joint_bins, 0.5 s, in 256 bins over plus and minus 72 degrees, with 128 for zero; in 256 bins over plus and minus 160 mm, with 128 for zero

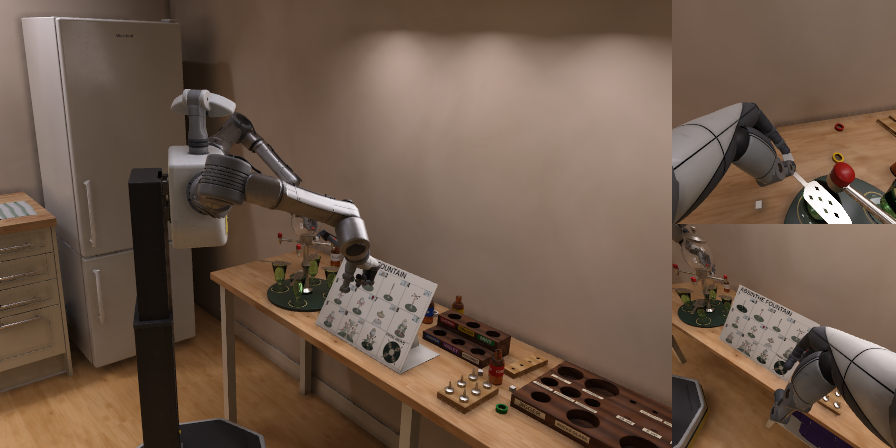R joints 52 114 -69 117 142 -42 -36, 432 -470 1132, -18 24 -95, 82 57 -1, 20, tips 16 26 122, 17 76 124, 7 47 80, -11 43 71. L joints 78 89 -110 120 -158 33 -43, 535 381 995, 23 -45 -87, -84 -54 6, 4, tips 16 -36 134, 17 -62 135, 7 -49 68, -11 -46 60. Torso joints 852. Base. Camera -17 -1879 1782, 26 92 -30, 96 -26 3

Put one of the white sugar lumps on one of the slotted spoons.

128 128 128 128 128 128 128 49 128 128 128 128 128 128 128 128 128 128 128 128 99 126 155 131 125 122 109 0 128 128 128 128 128 128 128 128 128 128 128 128 127 128 128 128
